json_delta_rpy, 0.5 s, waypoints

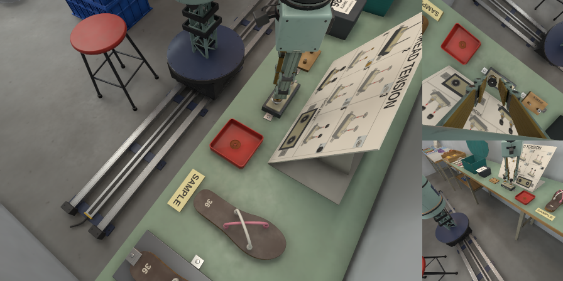R 670 -514 864, 0 0 -100, -47 88 0, 37. Camera 792 -947 1381, -31 34 -89, 82 56 -7

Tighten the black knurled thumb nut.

{"arm": {"position": {"x": -0.1, "y": 0.0, "z": 0.0}, "rotation": {"roll": 0.0, "pitch": 0.0, "yaw": 45.2}, "grip": 0.08}}
